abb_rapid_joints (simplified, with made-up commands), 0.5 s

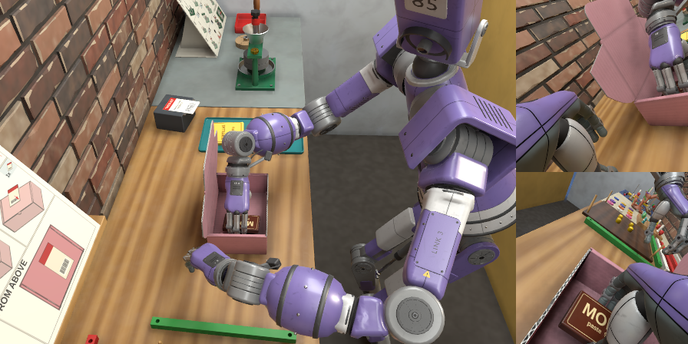R joints 61 11 -43 80 60 -77 -49, 481 44 820, -1 0 -100, 3 100 0, 50, tips 15 13 124, 21 77 125, 4 78 125, -12 77 121. L joints 49 57 -32 92 93 -42 -41, 543 257 892, 22 -21 -95, -68 67 -31, 42, tips 15 -18 124, 21 -75 125, 4 -75 125, -12 -75 121. Torso joints 452. Base. Camera 395 828 1752, 4 -73 -69, -100 -4 -1
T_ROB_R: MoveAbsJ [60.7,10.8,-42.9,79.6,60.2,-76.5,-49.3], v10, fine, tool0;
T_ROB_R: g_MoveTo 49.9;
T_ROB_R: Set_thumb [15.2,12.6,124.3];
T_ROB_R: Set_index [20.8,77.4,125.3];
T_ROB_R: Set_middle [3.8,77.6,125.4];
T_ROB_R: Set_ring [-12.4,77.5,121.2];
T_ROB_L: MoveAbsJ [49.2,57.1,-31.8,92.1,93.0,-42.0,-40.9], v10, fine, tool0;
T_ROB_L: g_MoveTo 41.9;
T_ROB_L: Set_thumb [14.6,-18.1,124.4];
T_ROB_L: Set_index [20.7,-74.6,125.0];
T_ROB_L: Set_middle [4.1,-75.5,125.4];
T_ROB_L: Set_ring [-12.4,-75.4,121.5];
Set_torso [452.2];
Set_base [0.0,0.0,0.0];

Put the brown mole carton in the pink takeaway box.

T_ROB_R: MoveAbsJ [59.6,10.3,-43.5,76.9,59.5,-74.1,-51.7], v50, fine, tool0;
T_ROB_R: g_MoveTo 35.0;
T_ROB_R: Set_thumb [15.4,24.7,123.2];
T_ROB_R: Set_index [20.7,70.1,124.3];
T_ROB_R: Set_middle [3.9,74.4,124.9];
T_ROB_R: Set_ring [-12.3,76.1,121.0];
T_ROB_L: g_MoveTo 42.3;
T_ROB_L: Set_thumb [15.0,-17.6,124.4];
T_ROB_L: Set_index [20.6,-74.2,125.2];
T_ROB_L: Set_middle [4.1,-75.5,125.3];
Set_base [-0.1,0.0,0.0];
